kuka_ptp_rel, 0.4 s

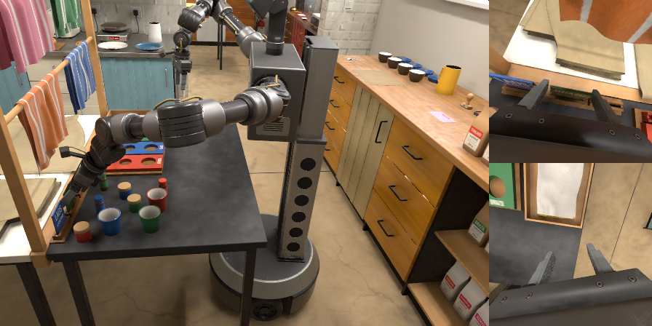R joints 129 40 -114 129 -72 18 -33, 441 -261 167, 10 1 -99, 49 -87 4, 61. L joints 108 56 -124 97 -40 -22 -48, 665 450 67, 66 8 -75, 12 -99 0, 81. Torso joints 626. Base. Camera 171 1295 722, -3 -85 -52, -100 0 5

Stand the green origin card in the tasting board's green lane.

L: PTP_REL {A1 -0.05, A2 -0.01, A3 0.00, A4 -0.05, A5 0.05, A6 0.02, A7 -0.03}
L: GRIP(74.5)
